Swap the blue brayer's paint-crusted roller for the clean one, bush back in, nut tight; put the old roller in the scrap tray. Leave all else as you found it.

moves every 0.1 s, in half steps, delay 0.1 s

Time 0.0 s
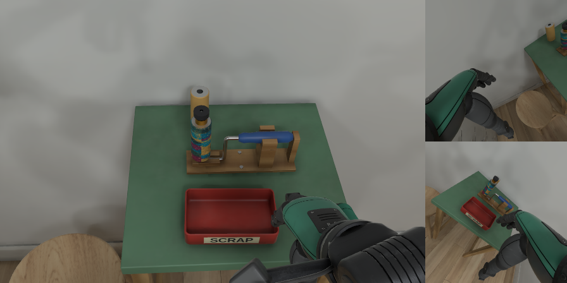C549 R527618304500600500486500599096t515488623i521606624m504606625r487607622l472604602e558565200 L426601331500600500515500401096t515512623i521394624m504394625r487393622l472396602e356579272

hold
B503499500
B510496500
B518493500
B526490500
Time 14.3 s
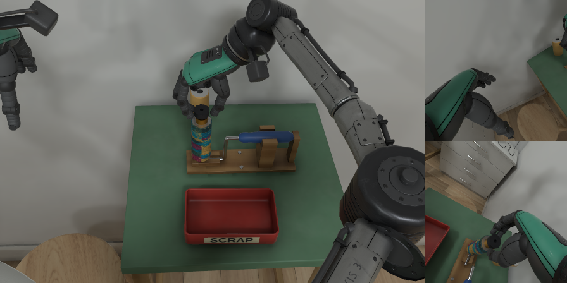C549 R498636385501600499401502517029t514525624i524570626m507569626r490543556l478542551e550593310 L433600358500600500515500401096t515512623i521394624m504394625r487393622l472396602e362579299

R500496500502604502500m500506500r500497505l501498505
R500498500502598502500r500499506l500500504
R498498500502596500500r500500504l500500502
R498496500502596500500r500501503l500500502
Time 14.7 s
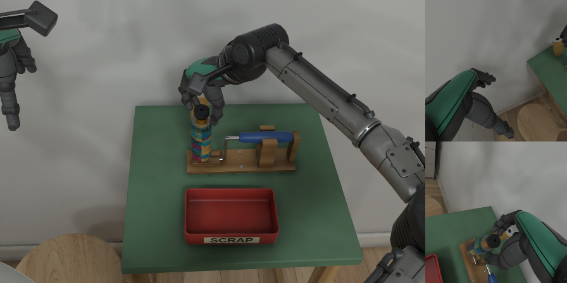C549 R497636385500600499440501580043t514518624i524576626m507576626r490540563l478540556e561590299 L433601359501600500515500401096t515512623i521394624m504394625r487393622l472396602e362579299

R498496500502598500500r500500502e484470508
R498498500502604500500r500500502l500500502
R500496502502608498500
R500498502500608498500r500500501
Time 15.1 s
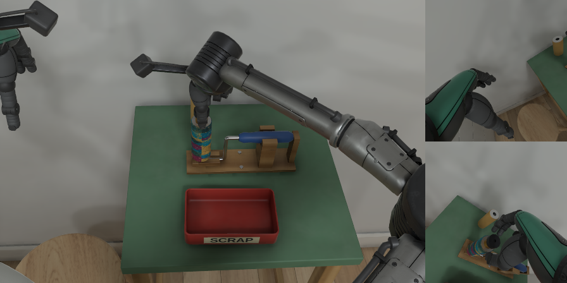C549 R497636385499600499510501600043t515518624i524576626m507576626r490541565l478540558e559585301 L433601358500600500515500401096t515512623i521394624m504394625r487393622l472396602e362579299

R498498502500610498500e422472558
R498498500500610498500l501499501
R498496500500610498500
R498498498498610498500e405496553
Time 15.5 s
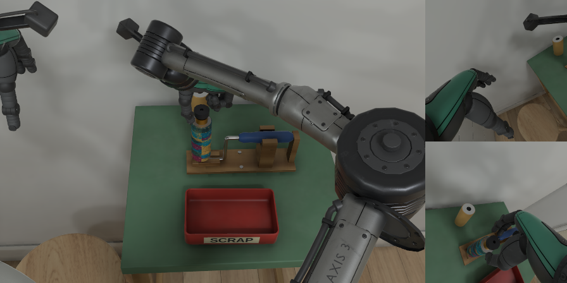C549 R497636386499600500579501562043t515518624i524576626m507576626r490541566l479539559e545580312 L433601359500600500515500401096t515512623i521394624m504394625r487393622l472396602e362579299

R498498498496608498500e401490543
R496498498498608498500e399488533
R496498498498606498500
R498498498498600498500e408508519
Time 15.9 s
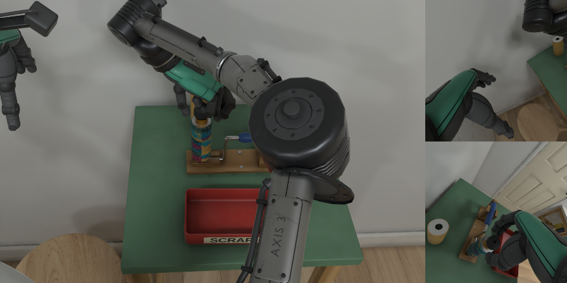C549 R497636386500600500599500485043t515518624i524576626m507576626r490540566l479539560e525579320 L433601359500600500515500401096t515512623i521394624m504394625r487393622l472396602e362579299

R500502498498586500500
R498494500502550500500
hold
R502496500500502500500
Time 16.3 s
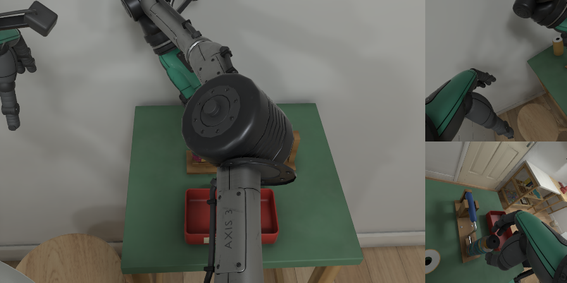C549 R497636385500600500579500439043t515518624i524576626m507576626r490540566l479539560e508580324 L432601359500600500515500401096t515512623i521394624m504394625r487393622l472396602e362579299

R502498500
hold
Rt500503500i500496500m500496500
Rt500508500i500490500m500490500
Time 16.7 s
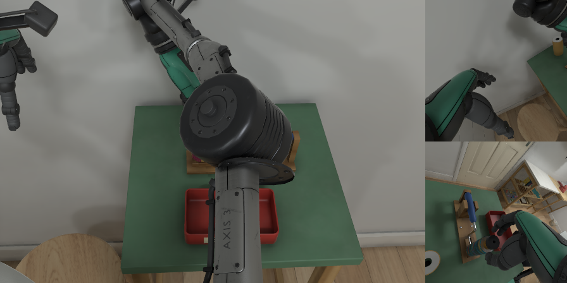C549 R497636385500600500579500439043t515518624i524576626m507576626r490540566l479539560e508580323 L433601359500600500515500401096t515512623i521394624m504394625r487393622l472396602e362579299

Rt500511500i500487500m500487500
R500500500t500511501i500487500m500488500
Rt500510500i500494499m500494499
Rt501502499i499498499m500499499
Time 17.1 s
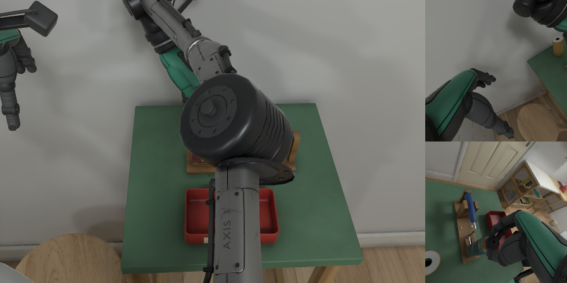C549 R497636386500600500579500439023t515526625i525564626m507564626r490540566l479539560e508580323 L433601359500600500515500401096t515512623i521394624m504394625r487393622l472396602e362579299

Rt501507497i498496498m499497498r500500498l500501498
Rt501511496i498493498m499494497r500500497l500500497
Rt501512497l501500497
Rt501513497i499492498m500493498r500500497l501500497
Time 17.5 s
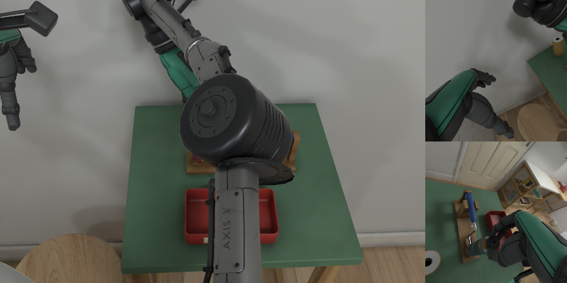C549 R497636386500600500579500439022t515527624i524565626m506564625r490540564l479539557e508580324 L433601359500600500515500401096t515512623i521394624m504394625r487393622l472396602e362579299

Rr500500497
Rr500500497l500500498
R500498500500494500500r500500497l500500498
R500498500500470500500e516472492
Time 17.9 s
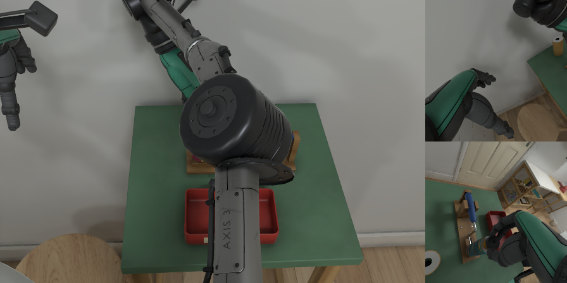C549 R497636386500600500580500439022t515527624i524564626m506563626r490540560l479539555e508580324 L433601359500600500515500401096t515512623i521394624m504394625r487393622l472396602e362579299

R500498500500442500500r500501497l500501498
R500498498500416500500
R500498498500400500500
R500500498500392500500t500513497r499501499l500501499
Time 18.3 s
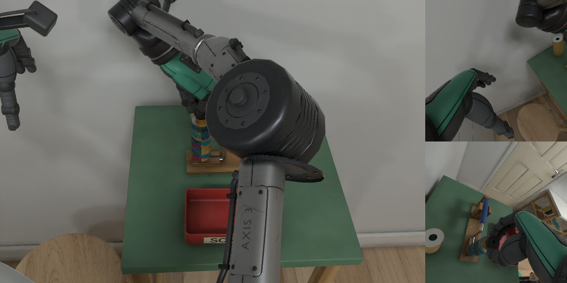C549 R497636386500600499599500484022t515527624i524564626m506563626r491541557l479540552e515573320 L432601359501600500515500401096t515512623i521394624m504394625r487393622l472396602e362579299

R500500500500390500500e599490463
R500500500500390502500e613520463
R502500500500392502500r500501499l500501499
R502500500502392500500
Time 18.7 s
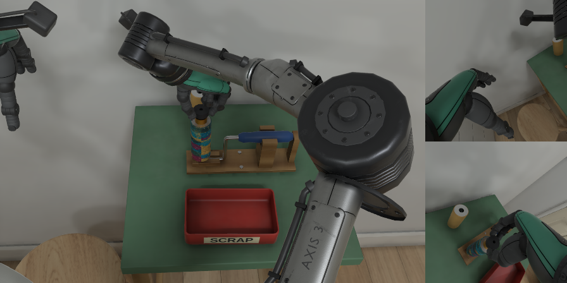C549 R497636386500600499579501561022t515527624i524564626m506563626r490542557l478541551e535570313 L432601359501600500515500401096t515512623i521394624m504394625r487393622l472396602e362579299

R500500500502390500500
R500500498500390500500
R502500498500392500500e563536454
R502500500500400502500
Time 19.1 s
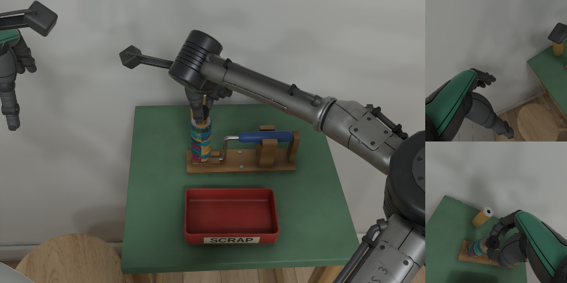C549 R497636385501600499509500600022t515527624i524564626m506563626r490542556l478542551e554577302 L433601358501600500515500401096t515512623i521394624m504394625r487393622l472396602e362579299

R502500502500406502500
R502500502500410502500
R502500500498412502500
R500500500498410502500
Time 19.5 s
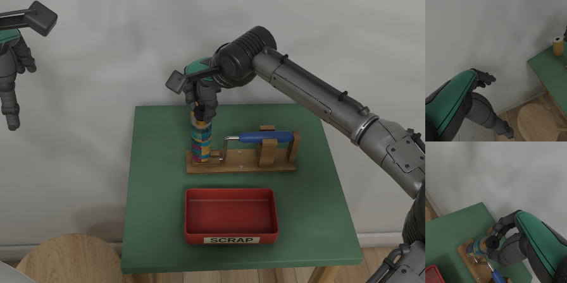C549 R497635385501600500443500582022t515527624i524564626m506563626r490542556l478542551e561584298 L432601359501600500515500401096t515512623i521394624m504394625r487393622l472396602e362579299

R500500500498404502500t499513497r500501500e475544539
R502500500498396502500
R502502500498392502500
R500502500498390502500e414506570
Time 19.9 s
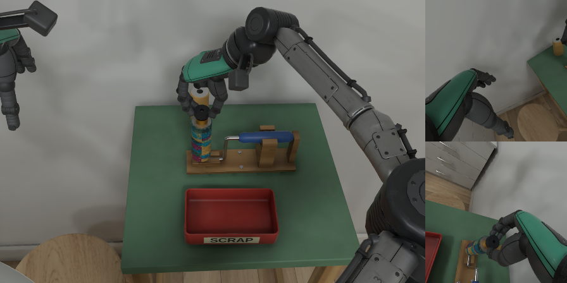C549 R497635386501600501403501523022t515528624i524565626m506564626r490543556l478542551e556591305 L432601359500600500515500401096t515512623i521394624m504394625r487393622l472396602e362579299

R500502498496390500500
R500500498496400500500
R500500496496440500500
R500500496496478500500
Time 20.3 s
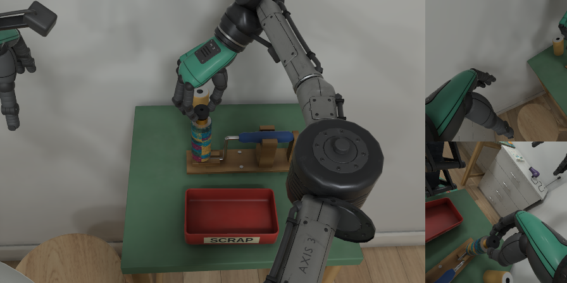C549 R497635386500600501413500452022t514528624i524565626m506564626r490543556l478542551e536593319 L432601359501600500515500401096t515512623i521394624m504394625r487393622l472396602e362579299

hold
hold
hold
R500500500500506500500t500508498i499494498m500495498
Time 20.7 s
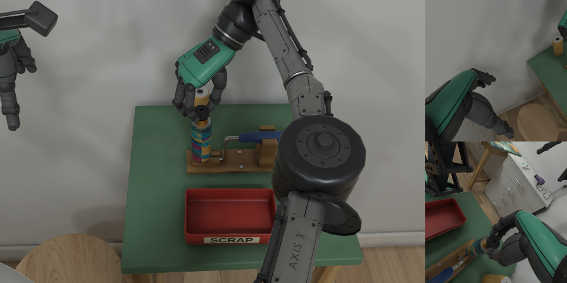C549 R497635385500600500415500448022t514528624i524565626m506564626r490543556l478542551e532593321 L433601358500600500515500401096t515512623i521394624m504394625r487393622l472396602e362579299

R502500500500520500500t500502500i500498500m500498500
R502500500500556498500t500499500i500501500m500501500e571496464
R502500500500594498500t501499500i500502500m500502500
R504500498500612500500t501499500i500503500m500502500e610492425
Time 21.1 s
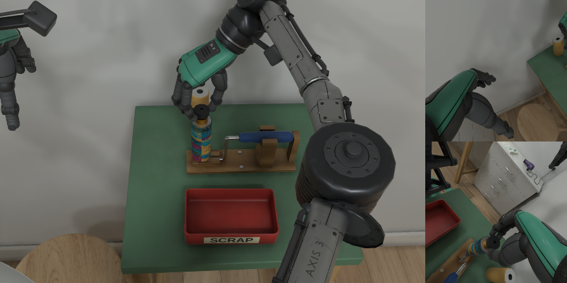C549 R497636386501600500403501474024t513526624i525566626m506565626r490543556l478542551e539593318 L432601359501600500515500401096t515512623i521394624m504394625r487393622l472396602e362579299

R502498498500614502500t501498500i500503500m500502500
R500498498502608502500t501494500i499507500m500506499r500499502l500499501
R500500500502602502500t501491500i499509499m500510498r500498503l500498504e549482447
R498498500502598502500t501494500r500497505l501497504
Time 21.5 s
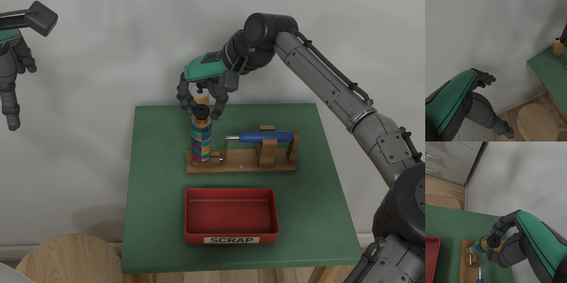C549 R498636385502600499415502553034t514522624i524572626m506571626r490543557l478541551e558591304 L433601358501600500515500401096t515512623i521394624m504394625r487393622l472396602e362579299

R498498500502594502500i500503500m500504500r500499506l501499505
R498498498502594502500m500499500r500500504
R498498498502596500500i500499500r500501503l500500503
R498498500500600498500r500500502l500499502e471466523
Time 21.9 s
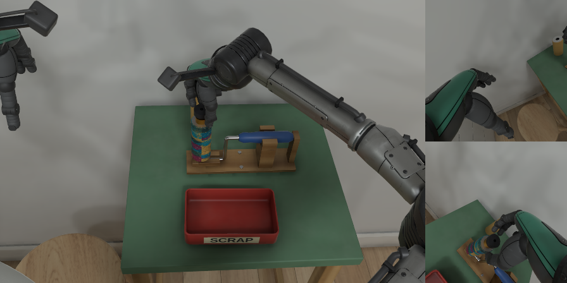C549 R497636385500600500469500595044t515518624i524576626m506577625r490541563l479540557e562587298 L433601359500600500515500401096t515512623i521394624m504394625r487393622l472396602e362579299

R498498502500606498500l500500502
R498498502500612498500r500499501
R498498500500616498500r500499501e422468556
R498500498500616498500
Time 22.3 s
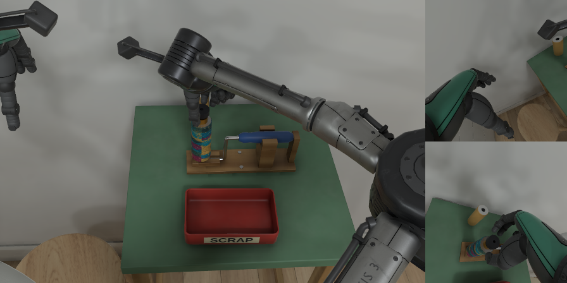C549 R497636386499600500546501589043t515518624i524576625m506576625r490540565l478539559e553580305 L433601359500600500515500401096t515512623i521394624m504394625r487393622l472396602e362579299

R498498498500616498500
R498500498498616498500e399498553
R498500498496616500500e397498543
R498500496498614500500e399506539
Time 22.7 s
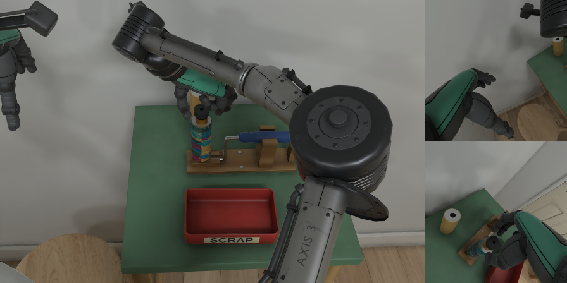C549 R498636386499600501597501523043t515518624i524576625m506576625r490540566l478539559e534578317 L433600359500600500515500401096t515512623i521394624m504394625r487393622l472396602e362579299

R496502496498608498500e407514527
R498500498498600498500e405510521
R498498498498578500500e418506512
R498494500500540502500
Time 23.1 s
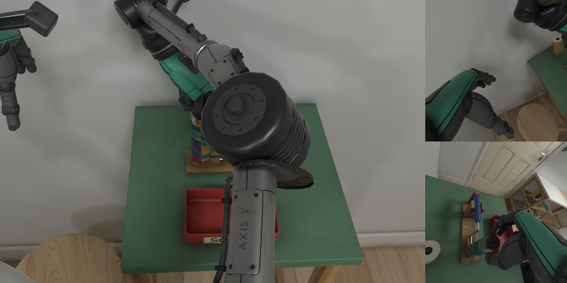C549 R497636385500600500585500448043t515518624i524576625m506576625r490540566l478539559e513579323 L433601359500600500515500401096t515512623i521394624m504394625r487393622l472396602e362579299

hold
hold
hold
Rt500505500i500495500m500495500
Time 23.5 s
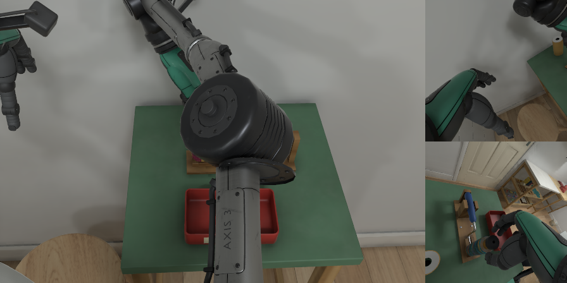C549 R497636385499600500579500439043t515518624i524576625m506576625r490540566l478539559e508580323 L433601358500600500515500401096t515512623i521394624m504394625r487393622l472396602e362579299

R500498502t500511500i500490500m500490500
Rt500512500i500488500m500488500
R500500500t500511500i500488500m500488500
Rt501501499i500500499m500500499
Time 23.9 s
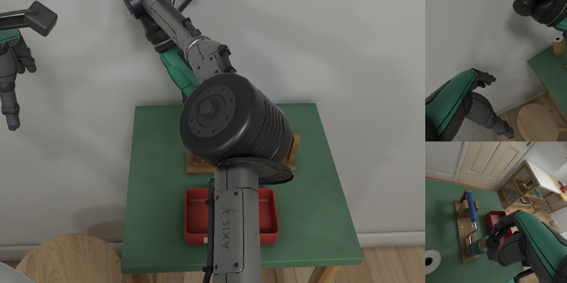C549 R497635386499600500579500439024t515527625i524566626m506566625r490540566l478539559e508580323 L432601359501600500515500401096t515512623i521394624m504394625r487393622l472396602e362579299

R500500498500496500500t501506498i499500499m500501499r500501498l501500499
R500500500500472500500t501512496i499498498m500499498r500500497l501500497
R502498500500446498500t501511497i499496499e532458483 Le500500502
R502498498500420498500t501511497i499493498m500495498r500500497l500500497
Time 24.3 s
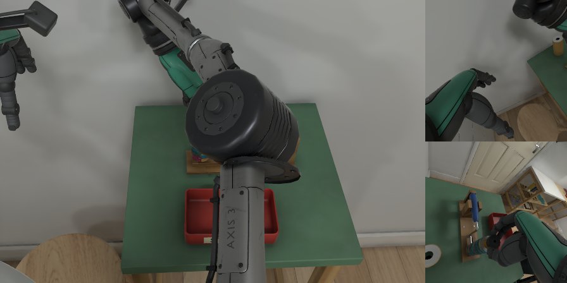C549 R497636386500600500587500451023t515529624i524566625m506566625r490540563l479540557e509578323 L432601359501600500515500401096t515512623i521394624m504394625r487393622l472396602e362579299

R502498498502400500500r500500497
R504500498500392500500m500495499r500500497l500500498
R502498500500390500500i499494499m500496499r500500497l501501498e597490465
R502498500500390500500t500512497l501501498e611520465
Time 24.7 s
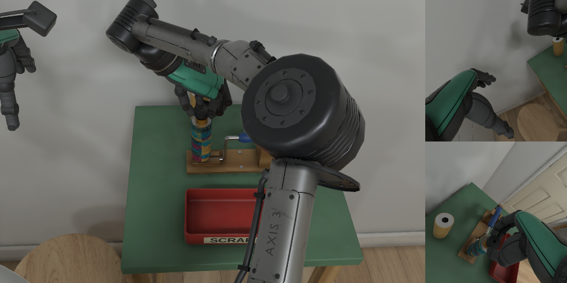C549 R497636385500600499597500522022t516528624i523566625m506564624r491540560l479540555e523568317 L432601358501600500515500401096t515512623i521394624m504394625r487393622l472396602e362579299

R502498502500392500500t499511497r500501498l500501498
R504498502502392500500
R502500500502390502500
R502500498500390502500r499501499l500501499
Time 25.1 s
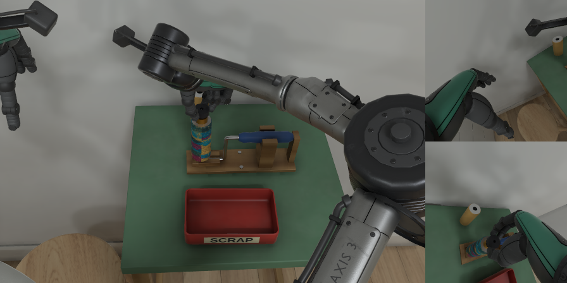C549 R497636386501600500550500586022t516528624i523566625m506565625r491541558l479541552e545572308 L433601359501600500515500401096t515512623i521394624m504394625r487393622l472396602e362579300

R502500500500392500500
R502500500500398500500e549536463
R502500502500404502500r500501499l500500499
R502500502500408502500
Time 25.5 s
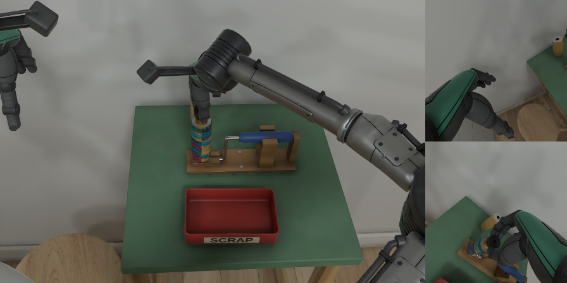C549 R497635385501600500475501597022t515529624i523566625m506565625r490542557l478542552e559580299 L433601359500600500515500401096t515512623i521394624m504394625r487393622l472396602e362579300

R502500502500412502500
R502500502500412502500
R502500500498404502500e477542537
R500500500498398502500
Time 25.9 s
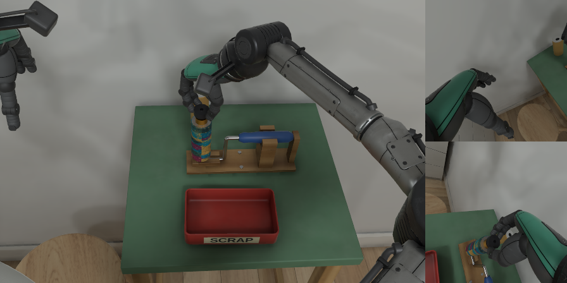C549 R497635385501600501420501560022t515529624i523566625m506565625r490542556l478542551e560587299 L433601358500600500515500401096t515512623i521394624m504394625r487393622l472396602e362579300

R500500500498394502500
R500500500498390502500
R500500500498388500500e392502573
R498500498498396500500
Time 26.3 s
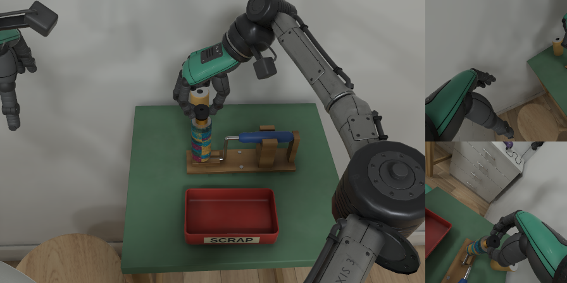C549 R497635386500600501401500485022t515529624i523566625m506565625r490542556l478542551e548593312 L433601359500600500515500401096t515512623i521394624m504394625r487393622l472396602e362579300

R498498498498436500500
R498500496498476500500t499510497i500493498r500501499
hold
hold
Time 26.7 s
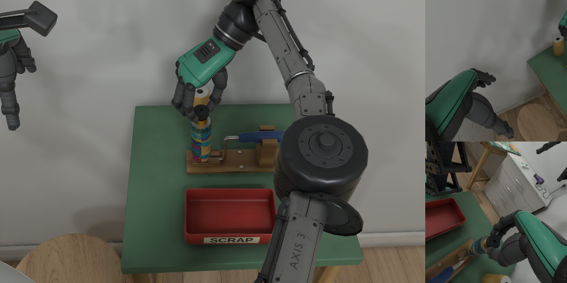C549 R497635385499600500414500448022t515529624i524566625m506565625r490543556l478542551e532593321 L433601359500600500515500401096t515512623i521394624m504394625r487393622l472396602e362579300

hold
R500498500500506498500t500508498i499496499m500497499
R500498502500518500500t500503500i500499500m500499500
R502500502500556500500t500499500i500501500m500501500
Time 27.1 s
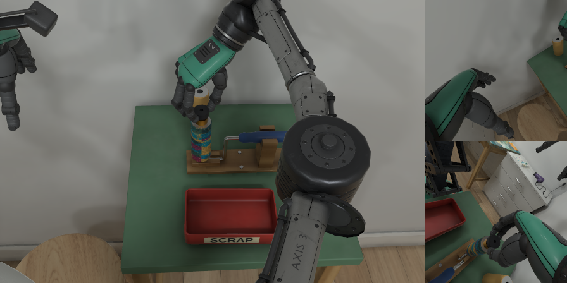C549 R497635385500600500413500451022t514528624i524565625m506565625r490543556l478542551e533593321 L432601359501600500515500401096t515512623i521394624m504394625r487393622l472396602e362579300

R502500500500594500500i500502500m500501500e606494439
R504498498500612500500t501499500i500502500m500502500
R502498496500614502500t501498500i500503500m500502500
R500500498502608502500t501494500i500506500m500505499r500499501l500499501e570486432
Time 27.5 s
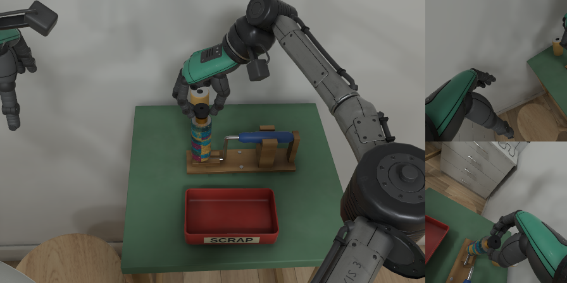C549 R497635386501600500401501516027t514527624i524568625m506569625r490543556l478542551e550592310 L433601358501600500515500401096t515512623i521394624m504394625r487393622l472396602e362579299

R500500500502602502500t501493500i500507500m500508499r500499502
R500498500500598502500t501494500m500506500r500499505l501498505
R500498500500594500500r500499504l501499504
R500498500502592500500i499501500r500499507
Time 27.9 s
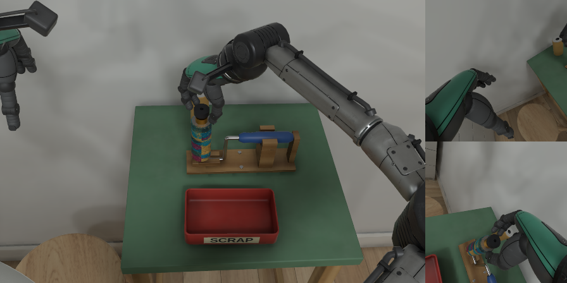C549 R497635385500600499439501579041t515519624i524575625m506576625r490542559l478540554e561589299 L433601359501600500515500401096t515512623i521394624m504394625r487393622l472396602e362579300

R498498500502596500500l501499503e488470504
R498500500500600498500r500499504
R500498500500606498500l500499503
R500498500500612498500r500500501e437466550
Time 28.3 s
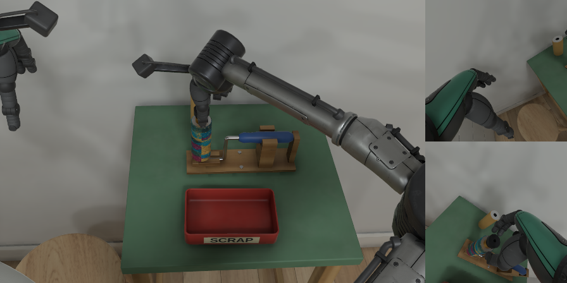C549 R497636385499600499506501600042t515519624i523575625m506576625r490540565l479539558e559583300 L433601358500600500515500401096t515512623i521394624m504394625r487393622l472396602e362579300

R500498502500616498500
R498498500500616496500l500501501
R498500498498616496500e400486559
R498500498498616498500
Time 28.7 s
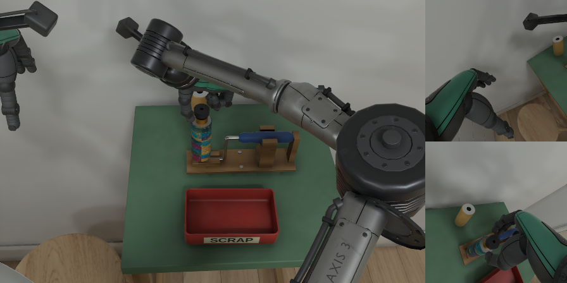C549 R497636385499600500579501562042t515519624i523575625m506576625r490540566l478539559e544578311 L433601358500600500515500401096t515512623i521394624m504394625r487393622l472396602e362579300

R498498498498616498500e399504545
R498500498498614498500e399506537
R498498498498608498500e403510529
R498500496498600498500e405508521
